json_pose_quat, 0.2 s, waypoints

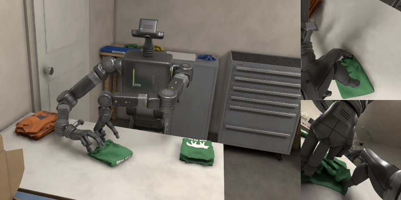R 531 -162 815, 29 70 -65, 34 56 76, 85, tips 15 -3 124, 23 97 125, 6 97 126, -10 40 66, -21 39 60. L 427 -119 814, 23 54 -81, 24 78 58, 85, tips 15 3 124, 24 -97 126, 6 -97 125, -10 -40 66, -21 -39 60. Base. Camera 1758 217 1590, -92 -10 -37, -13 99 7
{"right": {"position": [0.531, -0.162, 0.815], "rotation": [0.062, 0.219, 0.881, 0.414], "gripper": 0.085, "thumb": [0.015, -0.003, 0.124], "index": [0.023, 0.097, 0.125], "middle": [0.006, 0.097, 0.126], "ring": [-0.010, 0.040, 0.066], "little": [-0.021, 0.039, 0.060]}, "left": {"position": [0.427, -0.119, 0.814], "rotation": [0.074, 0.149, 0.939, 0.299], "gripper": 0.085, "thumb": [0.015, 0.003, 0.124], "index": [0.024, -0.097, 0.126], "middle": [0.006, -0.097, 0.125], "ring": [-0.010, -0.040, 0.066], "little": [-0.021, -0.039, 0.060]}, "base": [0.000, 0.000, 0.000]}

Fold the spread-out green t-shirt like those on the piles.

{"right": {"position": [0.530, -0.164, 0.824], "rotation": [0.051, 0.226, 0.907, 0.352], "gripper": 0.090, "thumb": [0.014, -0.008, 0.123], "index": [0.024, 0.097, 0.126]}, "left": {"position": [0.427, -0.122, 0.824], "rotation": [0.062, 0.152, 0.952, 0.258], "gripper": 0.086, "thumb": [0.015, 0.004, 0.124], "ring": [-0.010, -0.040, 0.065]}}
